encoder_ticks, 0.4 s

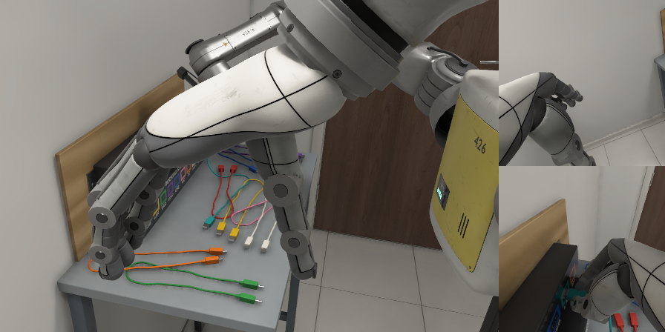R joints 98 71 -103 99 -121 90 -16, 663 -429 146, 56 -13 -82, -20 -98 2, 3, tips 16 37 133, 19 62 135, 7 49 67, -11 47 60. L joints 100 109 -66 109 -77 82 -154, 461 402 397, 0 0 -100, -100 0 0, 104, tips 9 10 133, 25 -112 135, 6 -113 135, -11 -113 131. Torso joints 674. Base. Camera 423 643 585, 6 -89 -46, -100 -9 4
3163,2855,872,3173,675,3067,1862,3,16,37,133,19,62,135,7,49,67,-11,47,60,3190,3289,1296,3285,1168,2982,297,104,9,10,133,25,-112,135,6,-113,135,-11,-113,131,674,0,0,2048

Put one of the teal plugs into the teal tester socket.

3158,2849,872,3153,672,3056,1851,0,22,75,114,25,25,113,7,49,67,-11,46,60,3189,3285,1296,3282,1167,2982,298,104,9,10,133,25,-112,135,6,-113,135,-11,-113,131,674,0,0,2048
